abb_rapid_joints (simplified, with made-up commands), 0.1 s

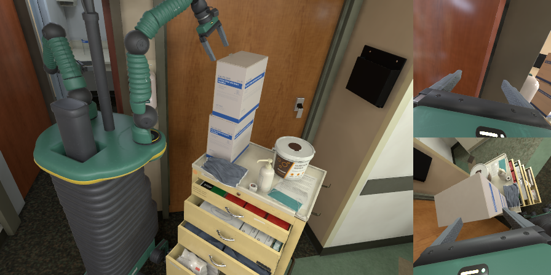R joints 50 -8 22 70 -9 89 73, 381 -393 1627, 32 -39 -87, -91 12 -39, 110. L joints 70 23 0 119 82 91 38, 419 427 1397, 89 -46 -8, -46 -89 2, 110. Torso joints 870. Base. Camera -729 -824 1913, 78 32 -54, 42 -90 7
T_ROB_R: MoveAbsJ [49.7,-8.0,22.2,70.4,-8.6,89.4,72.6], v10, fine, tool0;
T_ROB_R: g_MoveTo 109.5;
T_ROB_L: MoveAbsJ [69.8,22.9,-0.3,119.5,81.7,91.0,38.4], v10, fine, tool0;
T_ROB_L: g_MoveTo 110.0;
Set_torso [869.9];
Set_base [0.0,0.0,0.0];

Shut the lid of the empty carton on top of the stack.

T_ROB_R: MoveAbsJ [46.4,-6.2,28.3,65.9,-13.3,97.0,78.9], v300, fine, tool0;
T_ROB_L: MoveAbsJ [69.7,22.9,-0.3,119.5,81.7,91.0,38.4], v10, fine, tool0;
Set_base [-0.1,0.0,0.0];
